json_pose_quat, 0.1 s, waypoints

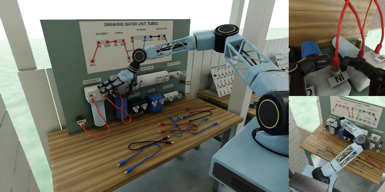R 824 161 244, 27 42 -86, 12 87 47, 25, tips 0 -26 158, 30 125 157, 0 23 160, -30 125 157. Base. Camera 8 627 636, 71 -58 -39, -64 -76 -3
{"arm": {"position": [0.824, 0.161, 0.244], "rotation": [0.119, 0.094, 0.961, 0.232], "gripper": 0.025, "thumb": [0.000, -0.026, 0.158], "index": [0.030, 0.125, 0.157], "middle": [0.000, 0.023, 0.160], "ring": [-0.030, 0.125, 0.157]}, "base": [0.000, 0.000, 0.000]}

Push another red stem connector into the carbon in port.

{"arm": {"position": [0.824, 0.161, 0.245], "rotation": [0.116, 0.095, 0.961, 0.234], "gripper": 0.015, "thumb": [0.000, -0.021, 0.158], "index": [0.030, 0.125, 0.158], "middle": [0.000, 0.017, 0.160]}}
